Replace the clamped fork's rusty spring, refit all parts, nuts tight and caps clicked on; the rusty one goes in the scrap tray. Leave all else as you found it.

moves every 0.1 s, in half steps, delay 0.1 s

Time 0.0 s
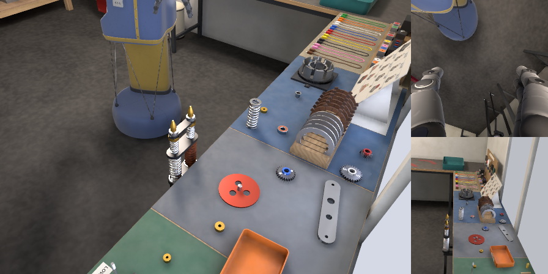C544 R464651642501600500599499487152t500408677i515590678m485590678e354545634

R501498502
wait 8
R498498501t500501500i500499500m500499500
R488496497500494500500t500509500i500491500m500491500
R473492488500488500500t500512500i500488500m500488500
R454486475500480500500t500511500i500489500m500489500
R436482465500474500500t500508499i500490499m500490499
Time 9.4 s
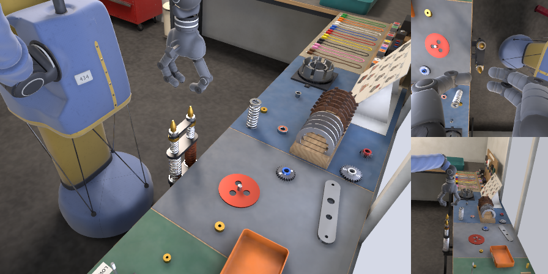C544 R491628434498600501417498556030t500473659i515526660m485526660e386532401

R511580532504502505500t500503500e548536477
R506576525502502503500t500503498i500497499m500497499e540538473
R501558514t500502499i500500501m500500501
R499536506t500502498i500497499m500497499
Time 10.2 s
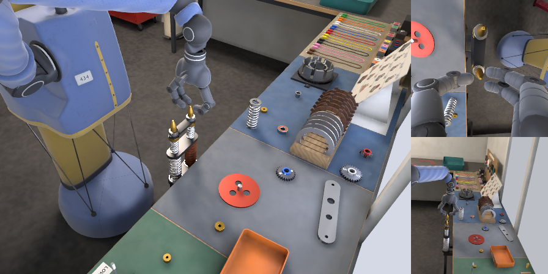C544 R494651441494600504418493557022t500477658i515521660m485521660e398542394

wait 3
R498496504
hold
R498496504
hold
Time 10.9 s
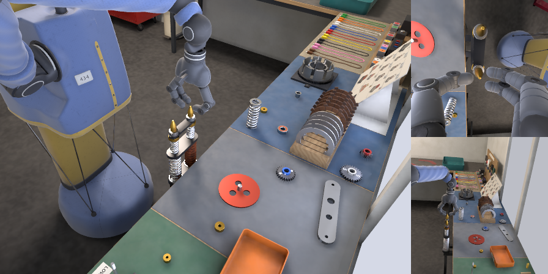C544 R494651441494600504418493557023t500477659i515522660m485522660e398542394

hold
R501508504
R504518505
R504524505
R501526504
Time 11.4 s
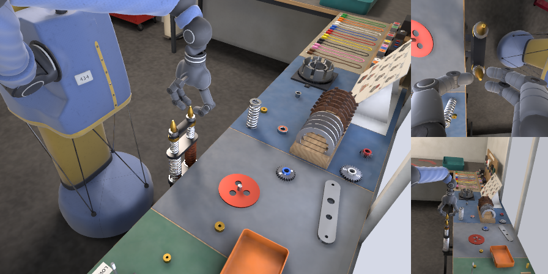C544 R494654441494600504418492557023t500477659i515522660m485522660e399543393

R500520503
R500512503
R498506504500498500500
hold
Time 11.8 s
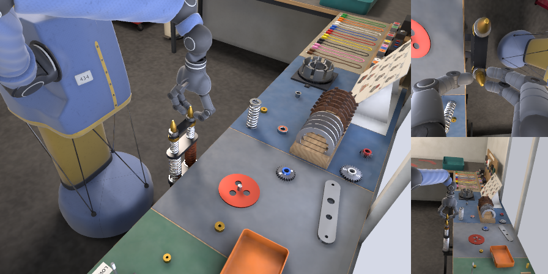C544 R495658442494600504418492557023t500477659i515522660m485522660e401546392

R500498503500500500500
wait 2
R497498500
Rt500504499i500497499m500497499
R497498500t500502500i500497500m500497500
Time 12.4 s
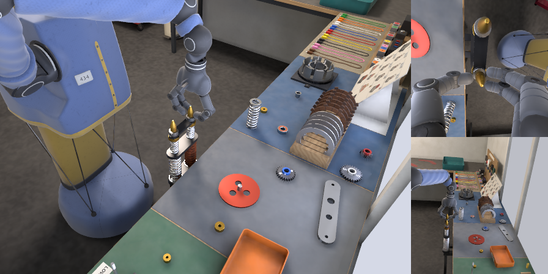C544 R494658441493600504418492556023t500477659i515522660m485522660e401546391

Rt500505498i500496499m500496499
Rt500499500i500500501m500500501
Rt500503499i500497499m500497499
Rt500502501i500497500m500497500
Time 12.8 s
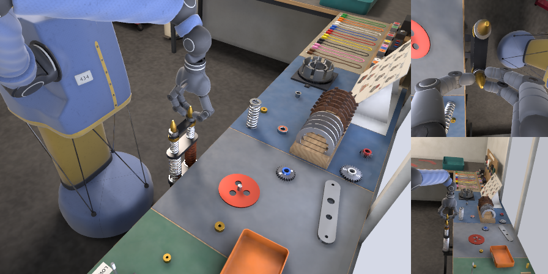C544 R494658441494600504418492556017t500480658i515519660m485519660e401546391

Rt500504501i500495500m500495500
Rt500498501i500496501
Ri500496500m500501500
R498498504t500498500i500495500
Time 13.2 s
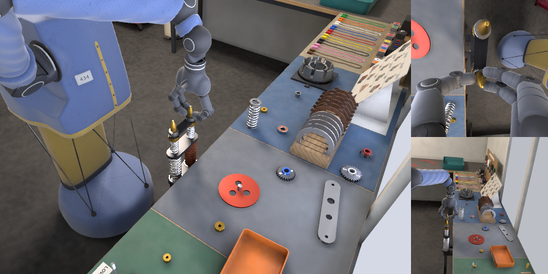C544 R494658441494600504418492556012t500481659i515514660m485516660e401546391

Ri500495500
Ri500495500m500501500
Rt500501500i500499500
Rt500507497i500497498m500495498
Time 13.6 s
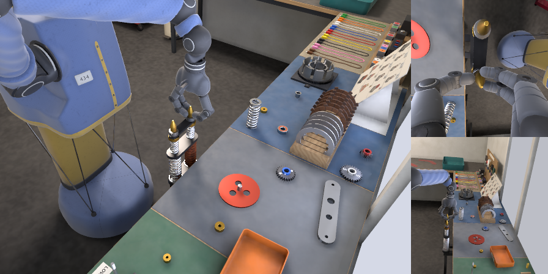C544 R494658441494600504418492556011t500480659i515509660m485518660e401546391

Rt500511495i500494496m500492497
Rm500492497
Rt500510494i500493496m500492496
Rt500512493i500493496m500490495
Rt500514492i500493496m500488494
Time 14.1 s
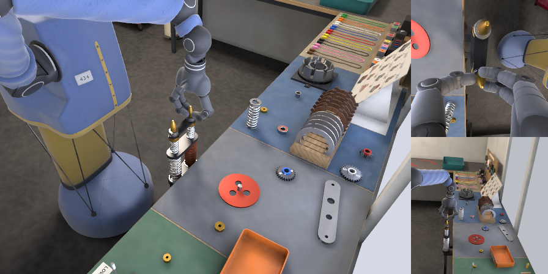C544 R494658441493600504418492556006t500483658i515507658m485516659e401546391

Rt500516490i500493495m500487493
Rt500513493i500494497m500489495
Rt500504497i500499499m500496498
Rt500499500i500502501m500501500
Rt500497500i500503500m500502500
Rt500496500i500505500m500504500
hold
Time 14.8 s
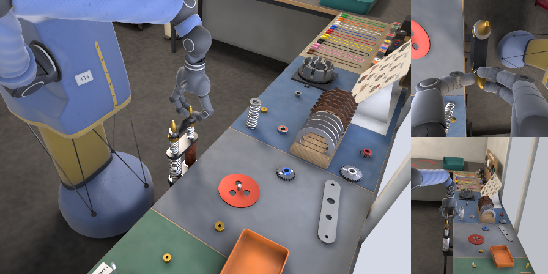C544 R494658441494600505418492556007t500482658i515505657m485517660e401546391

hold
Rt500501500m500499500
Rm500497500
R501498504i500501501
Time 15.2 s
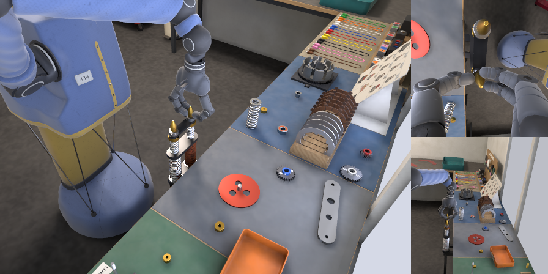C544 R494658441494600504418492556012t500479658i515510657m485519659e401546391

R502498506
R502498506
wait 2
Rt500506500i500498502m500496500
hold
Rt500501500i500497502m500496501
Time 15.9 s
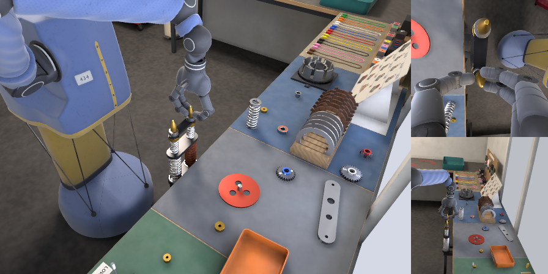C544 R494658441494600504418492556010t500481658i515510658m485516659e401546391

Rt500504498i500499500m500498499
Rt500512493i500493496m500492496
Rt500519488i500488492m500487492
Rt500521486i500486491m500485491
Ri500485492m500484491
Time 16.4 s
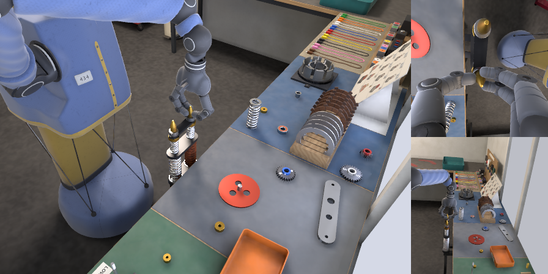C544 R494658441494600504418492556006t500483659i515509658m485514660e401546391

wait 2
R499498506
hold
R500494507
R500492507e500494507
R500488507
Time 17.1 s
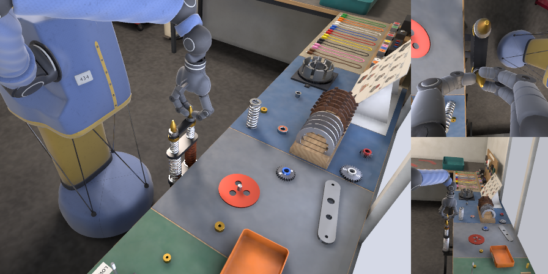C544 R494658441494600505418492556005t500483659i515508658m485514660e401546391

R500484507
R500480507
R499478506i500489494m500483489
R499484506
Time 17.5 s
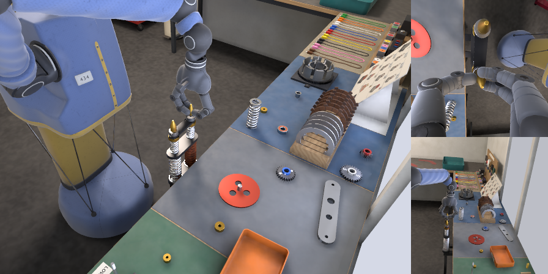C544 R495656441494600505418492556002t500484659i515504657m485515661e400545392

R498486504t500521487i500494498m500479488
R500484503t500515491i500495498m500481490
R501482502t500512493i500497499m500483491
Rt500512493
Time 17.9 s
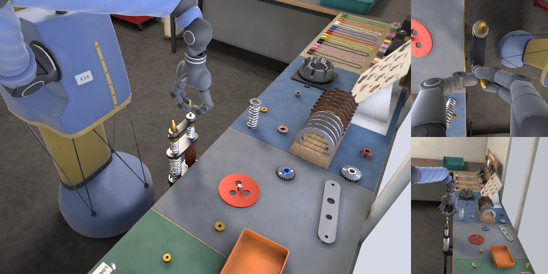C544 R494653442494600504418492556000t500488658i515500655m485515661e399543393

hold
hold
R500482503
R504468505
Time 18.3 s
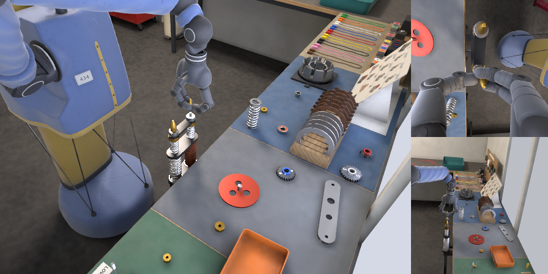C544 R495652442494600504418492556000t500487658i515500655m485515661e399543394

R521470512502500499500
R544488519
R561520522503500498500e551518515
R565552524e560534503
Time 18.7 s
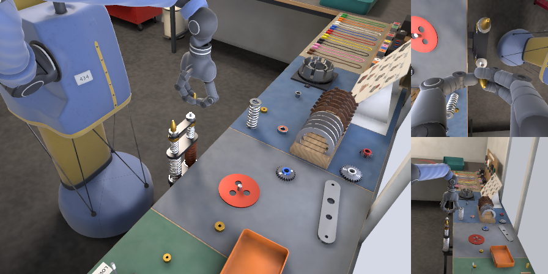C544 R500647443494600505418492556000t500487658i515500655m485515661e402542397

R566566521504500495500t500514492i500495498m500481488e565544497
R565568524504500495500t500516490i500494497m500479486
R566568525504500495500t500517489i500493496m500478485
R568570527504500495500
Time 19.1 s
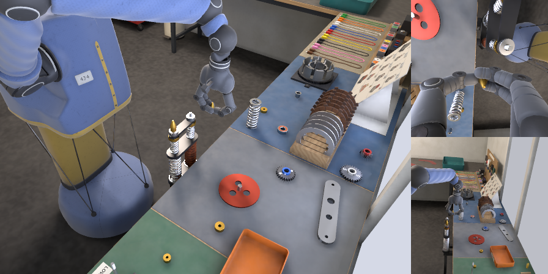C544 R515661448496600508418492556000t500488658i515500655m485515661e416550399

R564572522504500495500
R556578521504500495500
R539582516e548554494
R523578510e536546491
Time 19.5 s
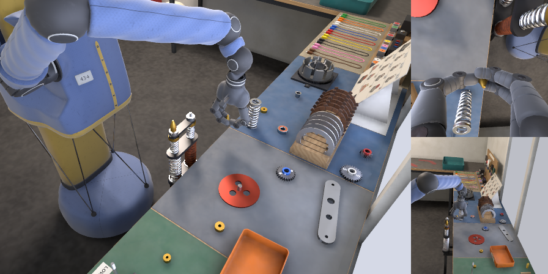C544 R529677453498599511417492556000t500488658i515500655m485515661e431562400

R508560507e522538486
R500542503e513528488
R498518501
Rt500514492i500495498m500479486
